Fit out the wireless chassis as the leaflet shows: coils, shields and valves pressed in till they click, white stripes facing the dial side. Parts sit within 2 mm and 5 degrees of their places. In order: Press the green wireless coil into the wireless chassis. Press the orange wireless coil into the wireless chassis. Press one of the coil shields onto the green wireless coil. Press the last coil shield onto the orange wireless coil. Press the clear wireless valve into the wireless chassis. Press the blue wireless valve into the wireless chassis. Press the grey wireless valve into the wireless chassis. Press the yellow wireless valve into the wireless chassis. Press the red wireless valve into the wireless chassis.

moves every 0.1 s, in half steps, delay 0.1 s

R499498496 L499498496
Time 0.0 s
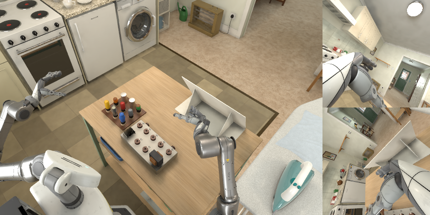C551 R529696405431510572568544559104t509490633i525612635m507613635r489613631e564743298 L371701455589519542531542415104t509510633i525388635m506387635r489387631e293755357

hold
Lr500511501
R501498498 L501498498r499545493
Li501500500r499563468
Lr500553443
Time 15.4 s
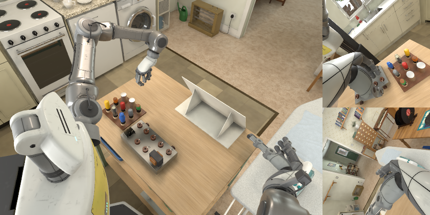C551 R575630327484510598589544510104t509490633i525612635m507613635r489613631e544677218 L477708469506600502570494571034t514474634i526424636m507424635r489456571e421630458

L446592504497480509500
L465600503498488506500
L481608500499494502500e534536512
L492608499e540542512
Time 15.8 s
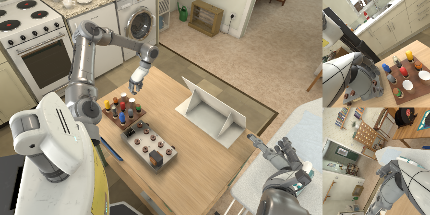C551 R575630327484510598589544510104t509490633i525612635m507613635r489613631e544677218 L466732471500600500560500580034t514474634i526424636m507424635r489456571e422635459

L499602497e540552512
L497596497
L497572497
L497548497
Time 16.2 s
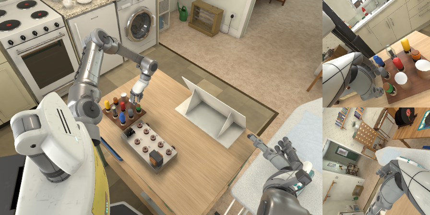C551 R575630327484510598589544510104t509490633i525612635m507613635r489613631e544677218 L466750471500600500560500580034t514474634i526424636m507424635r489456571e428643461

L499522497
hold
hold
hold
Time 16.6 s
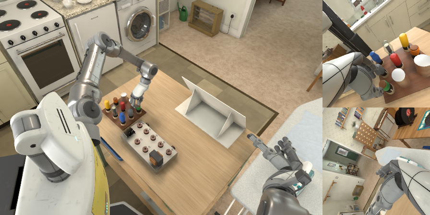C551 R575630327484510598589544510104t509490633i525612635m507613635r489613631e544677218 L466755471500600500560500580034t514474634i526424636m507424635r489456571e430647462

hold
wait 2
L501496498
hold
hold
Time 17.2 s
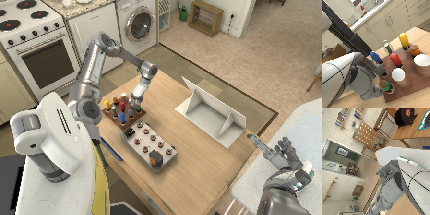C551 R575630327484510598589544510104t509490633i525612635m507613635r489613631e544677218 L467755471500600500560500580034t514474634i526424636m507424635r489456571e430647462

hold
L497510501
L497522503499498502500
L497532503
L498536499
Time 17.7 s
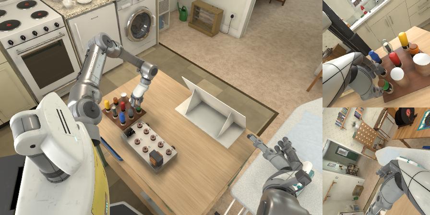C551 R575630327484510598589544510104t509490633i525612635m507613635r489613631e544677218 L466757471500600500560500580034t514474634i526424636m507424635r489456571e431649462

L498530499
L499518497t500497500i500502500m500502500
L499510497t501494500i500506500m500505500
L498506495m500505500
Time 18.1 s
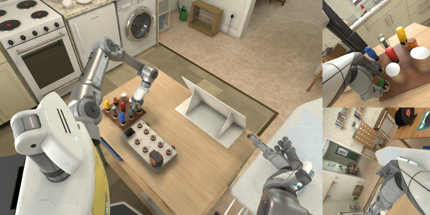C551 R575630327484510598589544510104t509490633i525612635m507613635r489613631e544677218 L466764472499600500559501581033t515474634i526425636m507424635r489456571e433654462

Lt501495500i500506500m500505500
Lt501496500i500506500m500505500
L498498499t500499500i500501500m500501500
Lt501486496i499506498m499506497r500500498
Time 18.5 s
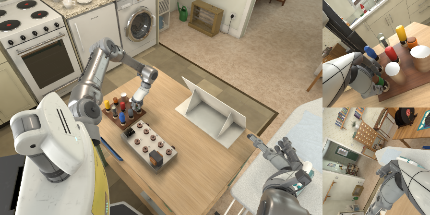C551 R575630327484510598589544510104t509490633i525612635m507613635r489613631e544677218 L466765471500600500559500581022t515469635i526431636m507430636r489456571e433654462

Lt503472490i498512495m499512494r500500497
Lt504464484i497518493m499517492r500500497
Lt504466485r500500497
Lt504466485i496519493m500517492r500500497
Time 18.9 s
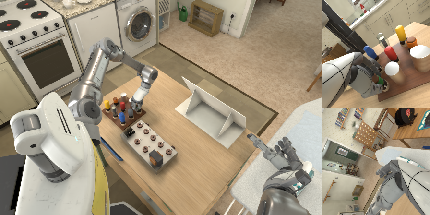C551 R575630327484510598589544510104t509490633i525612635m507613635r489613631e544677218 L466765472500600500559500581019t516466634i526432635m506431635r489456569e433654462

L499494497t503467485r500500497
L499480497t503467485r500499497
L499462496t503466485i497519493r500499497
L502442484502504501500t503466485r500499497
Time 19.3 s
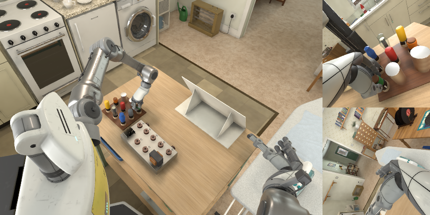C551 R575630327484510598589544510104t509490633i525612635m507613635r489613631e544677218 L466762472500600500559500580019t516466634i526432635m507431635r489456564e432652462

L506430466500510500500t503466485r500499497
L511444434500518500500t503466485
L516466408500524500500t503466485r500499498
L520478395499528502500t503466485r500499499
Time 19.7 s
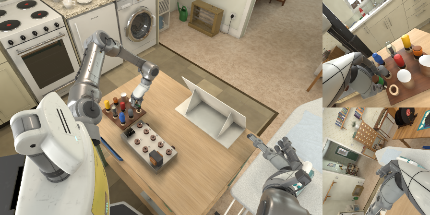C551 R575630327484510598589544510104t509490633i525612635m507613635r489613631e544677218 L468752465500600501565500576019t516466634i526432635m508431635r489455561e429644461

L518480394497528501500t503466485
L518480394497528501500t503466485
L518480394497530501500t503466485e538504501
L519478392497530501500t503466485
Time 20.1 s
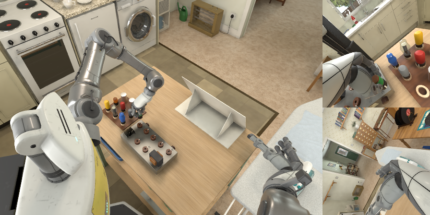C551 R575630327484510598589544510104t509490633i525612635m507613635r489613631e544677218 L472748443500600501579500561019t516466634i526432635m508431635r489454560e431643461

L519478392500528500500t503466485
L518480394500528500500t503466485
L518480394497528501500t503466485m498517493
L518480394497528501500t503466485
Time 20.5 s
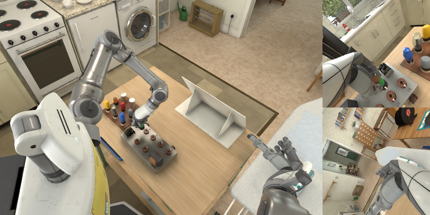C551 R575630327484510598589544510104t509490633i525612635m507613635r489613631e544677218 L475744421500600501590499543018t516466634i526432635m508431635r489454560e441645461

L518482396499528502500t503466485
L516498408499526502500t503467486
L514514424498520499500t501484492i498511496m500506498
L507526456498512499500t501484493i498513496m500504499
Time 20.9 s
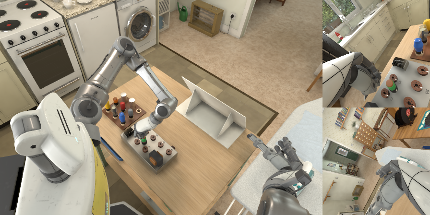C551 R575630327484510598589544510104t509490633i525612635m507613635r489613631e544677218 L479741400499600501597500524000t519448628i525440633m506446629r489454560e458653458

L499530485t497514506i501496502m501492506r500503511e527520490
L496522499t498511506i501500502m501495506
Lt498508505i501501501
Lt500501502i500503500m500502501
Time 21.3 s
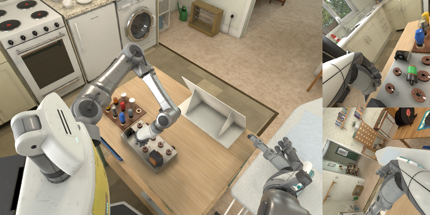C551 R575630327484510598589544510104t509490633i525612635m507613635r489613631e544677218 L480747394500600501598500519000t518456632i525438635m506441634r489457569e465658456

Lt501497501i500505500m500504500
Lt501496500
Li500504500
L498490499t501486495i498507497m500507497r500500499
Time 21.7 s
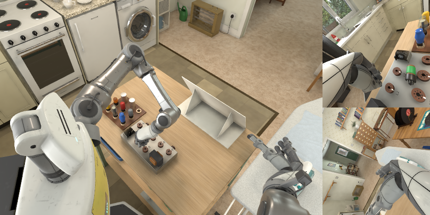C551 R575630327484510598589544510104t509490633i525612635m507613635r489613631e544677218 L480747394500600500598500519000t517456635i526443636m507444635r489457571e465658456

L498476499t503473488i497513494m499513493r500500497
L497466501501498498500t502478490i497509496m499509495
L496464505497494497500t500495497i499498499m499497499r500500499
L493472514494486494500t497516500i501486501m500483501r500500502
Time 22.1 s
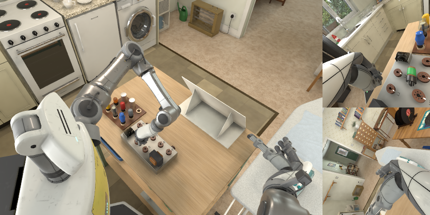C551 R575630327484510598589544510104t509490633i525612635m507613635r489613631e544677218 L480743395500600500598500519000t518452634i526444635m508447634r489457569e463655456

L489486526491476490500t496523501i501482501m500478502r500500503
L488496534488472485500i501485501
L487500536486470485500
L486500533486468485500t500503500i499498499
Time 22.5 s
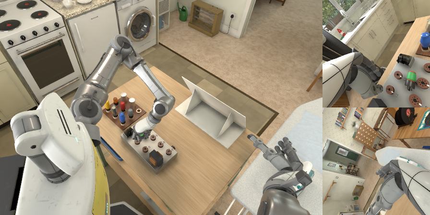C551 R575630327484510598589544510104t509490633i525612635m507613635r489613631e544677218 L479739399507600494594495534028t515471634i526427636m507427636r489457571e449649460

L486498533486468485500m500500499
L488498534487468483500
L488498534487468483500
L486498533487470483500
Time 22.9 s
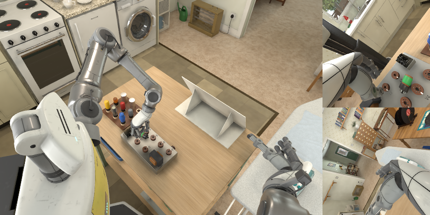C551 R575630327484510598589544510104t509490633i525612635m507613635r489613631e544677218 L477739408522597488581489558033t514474634i525425635m507425635r489457571e427639461

L487498531486470485500
L487502531486468485500
L487504531487468483500
L487516530489472483500
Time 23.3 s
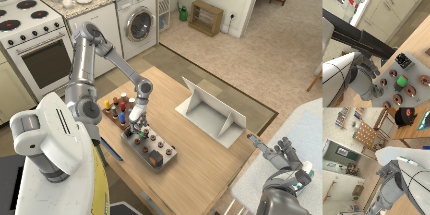C551 R575630327484510598589544510104t509490633i525612635m507613635r489613631e544677218 L476739414534593485567488574033t514474634i525425635m507425635r489457571e418633459

L489536524490478486500
L493548514493486491500
L496546505
L499532497500498500500
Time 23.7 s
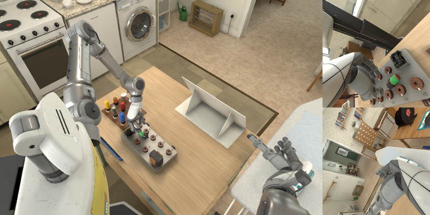C551 R575630327484510598589544510104t509490633i525612635m507613635r489613631e544677218 L474746420545588485552488584033t515474634i525425635m507425635r489457571e414632458

L498514495
hold
hold
hold
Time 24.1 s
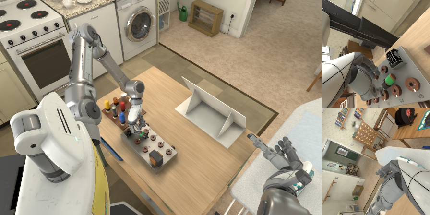C551 R575630327484510598589544510104t509490633i525612635m507613635r489613631e544677218 L474750420545588485552488585033t515474634i525425635m507425635r489457571e416635459

hold
L500512500502502501500
L500524500503504503500
L498530499502504505500
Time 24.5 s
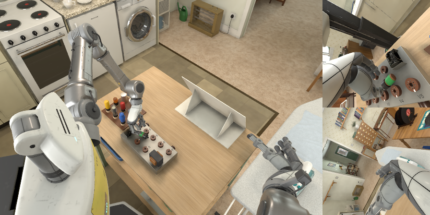C551 R575630327484510598589544510104t509490633i525612635m507613635r489613631e544677218 L474751420544588485552488585033t515474634i525425635m507425635r489457571e416636459

L498528499
L499528497502500501500
L497526497
L499524497
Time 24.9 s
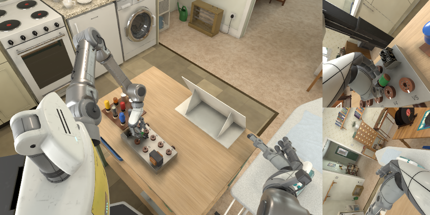C551 R575630327484510598589544510104t509490633i525612635m507613635r489613631e544677218 L474759420542589486554488583033t515474634i525425635m507425635r489457571e420642461

L499522497
L499514497
hold
hold
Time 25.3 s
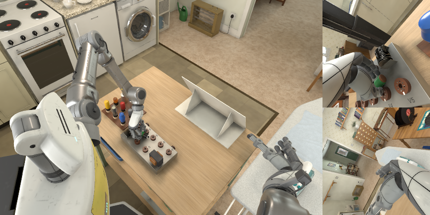C551 R575630327484510598589544510104t509490633i525612635m507613635r489613631e544677218 L474763420542589486554488584033t514474634i525425635m507425635r489457571e421645461

Lt500498500i500501500m500501500
Lt501495500i500504500m500504500
Lt500498500
Lt500501500i500504500m500504500
Lt500501500i500504500m500504500
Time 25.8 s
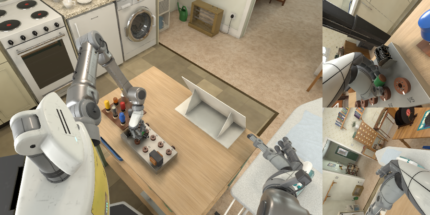C551 R575630327484510598589544510104t509490633i525612635m507613635r489613631e544677218 L475763420542589486554488583028t515473634i525428635m507429635r489457571e421645461

Li500504500m500504500
Li500499500m500504500
L498498499t500495500i500501500m500501500
Lt501487497i499505498m500504498r500500498
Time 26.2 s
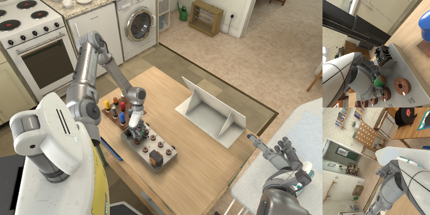C551 R575630327484510598589544510104t509490633i525612635m507613635r489613631e544677218 L474763420542589486554488583027t514474634i525430635m507432635r489457571e421645461

Lt502477494i499511497m499509496r500500497
Lt503470490i498514496m499513494r500500497
Lt503472490r500500497
Lt502477492i498514496r500500497
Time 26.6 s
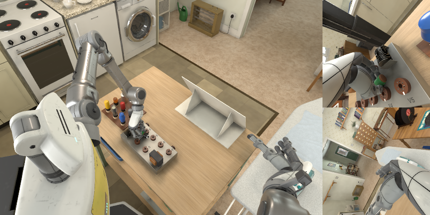C551 R575630327484510598589544510104t509490633i525612635m507613635r489613631e544677218 L474762420542589486554488583020t515469634i525431635m507433635r489457568e421645461

Lt502476492i498515495m500513495r500500497
Lt502475491i498516495r500499497
Lt502474491r500499497
Lt502474491m499513494r500499497
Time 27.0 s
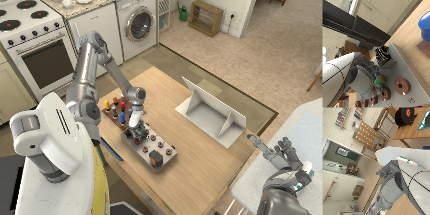C551 R575630327484510598589544510104t509490633i525612635m507613635r489613631e544677218 L474762420542589486554488584020t515469634i525432635m507434635r489456564e421645461

L498498499t502476491i498514495r500499497
L499490497t501478493i498513496m499511495
L501480498t501480494i498512496m499510496r500499498
L501468498t500488497i499508498m499507498r500498499
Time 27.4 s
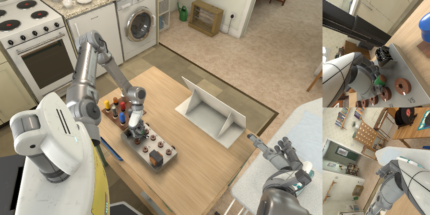C551 R575630327484510598589544510104t509490633i525612635m507613635r489613631e544677218 L474761420542589486554488584020t515469634i525432635m507434635r489455561e420643461

L497462497t500488497m499506498
L497462497t500488497
L499466497t500488497i499507498
L501478498t500488497m500505498
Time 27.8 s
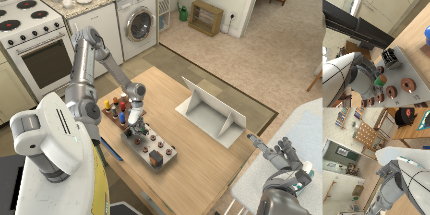C551 R575630327484510598589544510104t509490633i525612635m507613635r489613631e544677218 L474754420542590486554487584021t515470634i526432636m507434635r489453560e418639460

Lt500488497
Lt500488497
Lt500488497
Lt500488497
Lt500488497
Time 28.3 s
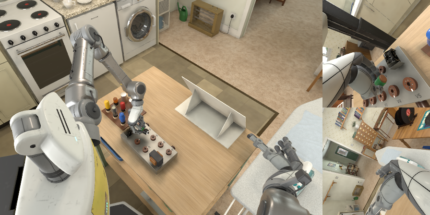C551 R575630327484510598589544510104t509490633i525612635m507613635r489613631e544677218 L474753420542589486554488584021t515470634i526432636m507434635r489453560e417637459

L497498497t500489497
Lt500489497
Lt500489497
Lt500488497
Lt500488497
Lt500489497
L498488499t500489498
L498472499501500503500t501489498
L498454506506502508500t501488497
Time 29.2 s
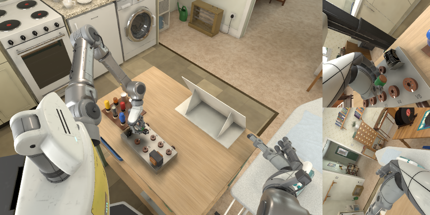C551 R575630327484510598589544510104t509490633i525612635m507613635r489613631e544677218 L474752420542590486554488584021t515470634i526432636m507434635r489453560e417637459

L497442516511502517500t501488497i499506498
L499446527517502523500t501487497i499507498
L499464534522502529500t501486496m499506497
L497480537523504531500t501484495i499509497
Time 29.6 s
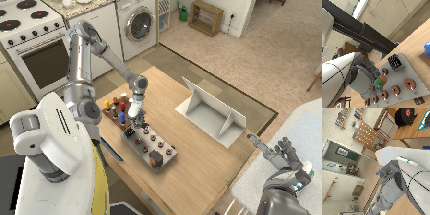C551 R575630327484510598589544510104t509490633i525612635m507613635r489613631e544677218 L474742424533594492556487582021t515470634i526432635m507434635r489453560e415631458

L497490537523504531500t501483495m499507496
L498494535525502532500t501484496m500507497
L499496534525502532500t501484496e554524510
L499498534525504532500t501484495e554526510
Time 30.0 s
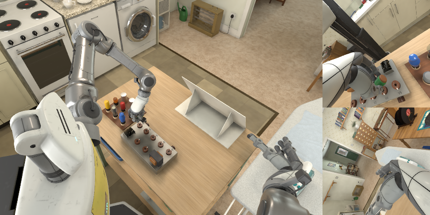C551 R575630327484510598589544510104t509490633i525612635m507613635r489613631e544677218 L472739433512599508560486578020t515470634i526432635m507434635r489453560e420634459

L500498536525504532500t501484495
L496500535525502532500t501484495
L498500535525502532500t501484496
L496500535525504532500t501484496
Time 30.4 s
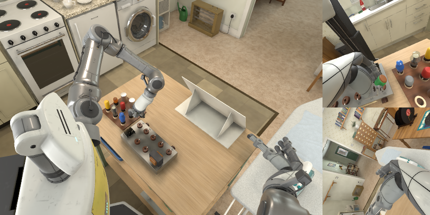C551 R575630327484510598589544510104t509490633i525612635m507613635r489613631e544677218 L471739441490597524565488575020t515470634i526432635m507434635r489453560e430639461

L498500535525504530500t501484496
L496502535525504530500t501484496
L496502535525502532500t501484496
L496502535523502531500t501484496
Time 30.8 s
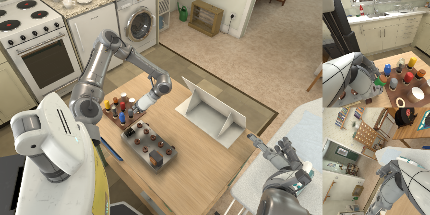C551 R575630327484510598589544510104t509490633i525612635m507613635r489613631e544677218 L470739450471587541569490571020t515470634i526433635m507434635r489453560e440645461

L497502533523504531500t501484495
L496504535525504532500t501484495
L496506535525504530500t501484495
L496512535525504530500t501484496e562536486
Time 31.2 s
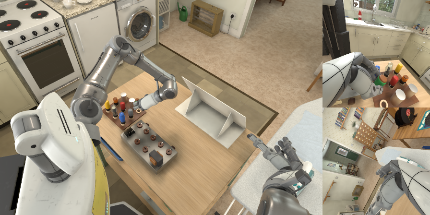C551 R575630327484510598589544510104t509490633i525612635m507613635r489613631e544677218 L469740459453568556573495568020t515470634i526433635m507434635r489453560e453653459

L494518534523504530500t501484496e568534482
L496530530520504526500t501484496e569538478
L496544522518504521500t501484496e566546475
L497554514512502515500t501484496i498509497e558552474
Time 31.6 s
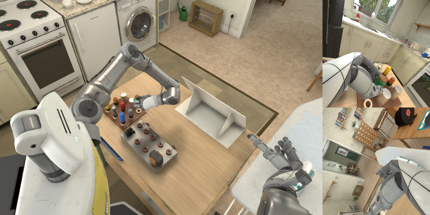C551 R575630327484510598589544510104t509490633i525612635m507613635r489613631e544677218 L468743466443550565574498567020t515470634i526433635m507434635r489453560e462658457

L498558506t501484496
L498556499t502484496
L497546497t502484495
L497530497t502484495
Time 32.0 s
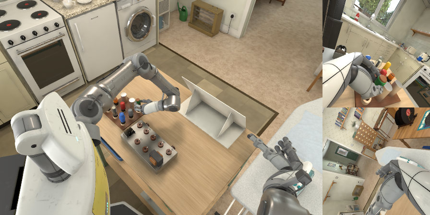C551 R575630327484510598589544510104t509490633i525612635m507613635r489613631e544677218 L468755469440543568575500566020t515470634i525433635m507434635r489453560e471669452

L499512497t502484495
Lt501486497i499508498m499505498
Lt501489498i499506498m499504498
Lt501489498
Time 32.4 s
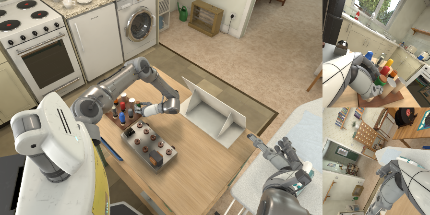C551 R575630327484510598589544510104t509490633i525612635m507613635r489613631e544677218 L468759469440543568575500566020t515470634i525432635m507434635r489453560e472672451

L499502497t501489497i499507498
L497514497499500497500t501488497
L497522497
L499522497
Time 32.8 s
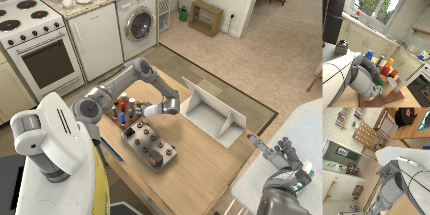C551 R575630327484510598589544510104t509490633i525612635m507613635r489613631e544677218 L467761469441544568575499566021t515470634i525432635m506434635r489453560e472674451

L499520497501502498500t501489498
L499518497t501489498
L499514497t501489498
Lt501488497i498509497m500505498
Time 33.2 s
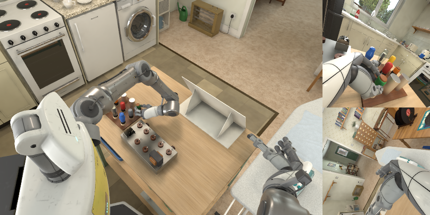C551 R575630327484510598589544510104t509490633i525612635m507613635r489613631e544677218 L467765469441544568575499566020t515469634i526431636m506434635r489453560e472676450

L500506500t501487496i498510497m500506498
Lt501485495i498511496
Lt501486496m500507497
L500504500499500502500t501486496i498512496
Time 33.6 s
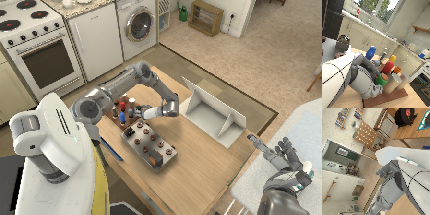C551 R575630326484510598589544510104t509490633i525612635m507613635r489613631e544677218 L467766468441544568575499566019t515468634i526431636m507434635r489453560e473677449

L502502501498500506500t500487496
L502502501499500510500t500487496
L503502499498500512500t500486496
L503502499499500510500t500486497
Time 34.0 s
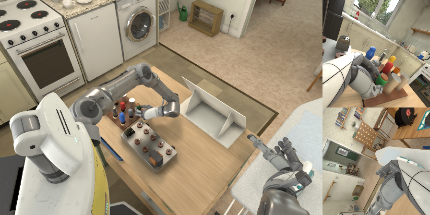C551 R575630326484510598589544510104t509490633i525612635m507613635r489613631e544677218 L468766468439541568575503566019t515469634i525432635m507434634r489453560e475680447

L498504499t500486497
L496506499t500486496
L498510499t500486496
L498510499t500486496
